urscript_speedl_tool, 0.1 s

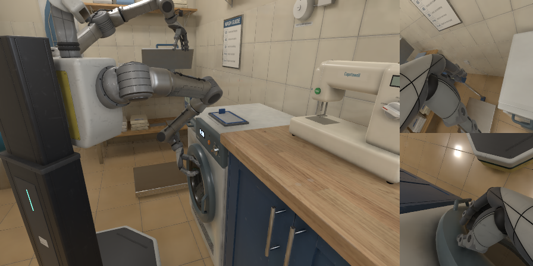R -14 580 1007, 92 35 -19, -39 81 -43, 18, tips 16 35 134, 25 69 135, 7 69 135, -11 69 132. L -107 -11 1334, 0 100 0, -45 0 -89, 104, tips 9 10 133, 25 -112 135, 6 -113 135, -11 -113 131. Camera 1211, 0 35 94, 100 0 0

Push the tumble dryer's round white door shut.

speedl(in_tool([0.082, 0.038, -0.172, 0.00, 0.00, 0.00]), a=5) # right
rq_move(127) # right
set_thumb([-0.001, -0.011, 0.001]) # right
set_index([0.000, 0.000, 0.000]) # right
set_middle([0.000, 0.000, 0.000]) # right
set_ring([0.000, 0.000, 0.000]) # right
speedl(in_tool([-0.003, 0.000, 0.000, 0.00, 0.00, 0.00]), a=5) # left
rq_move(0) # left
set_thumb([0.000, 0.000, 0.000]) # left
set_index([0.000, 0.000, 0.000]) # left
set_middle([0.000, 0.000, 0.000]) # left
set_ring([0.000, 0.000, 0.000]) # left
